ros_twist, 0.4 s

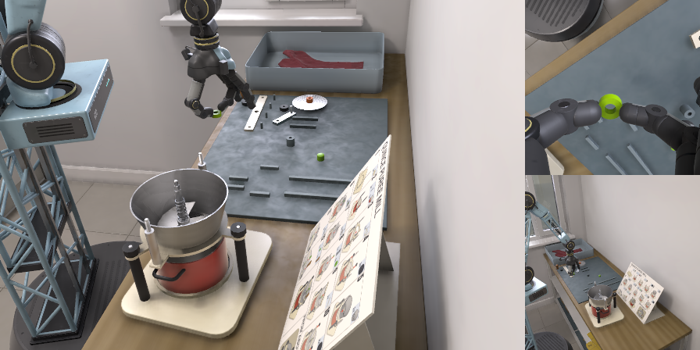R 473 -35 159, 1 1 -100, 81 58 1, 18, tips 0 -24 158, 30 99 175, 0 17 160, -30 94 176. Base. Camera 494 -1171 711, 6 83 -56, 99 -12 -7

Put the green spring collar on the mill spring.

twist: {linear: {x: -0.035, y: -0.175, z: 0.061}, angular: {x: 0.00, y: -0.01, z: 0.70}}
gripper: {position: 0.003}
thumb: {thumb_x: 0.000, thumb_y: 0.000, thumb_z: 0.000}
index: {index_x: 0.000, index_y: 0.000, index_z: 0.000}
middle: {middle_x: 0.000, middle_y: 0.000, middle_z: 0.000}
ring: {ring_x: 0.000, ring_y: 0.000, ring_z: 0.000}
cmd_vel: {linear: {x: 0.000, y: 0.000}, angular: {z: 0.000}}
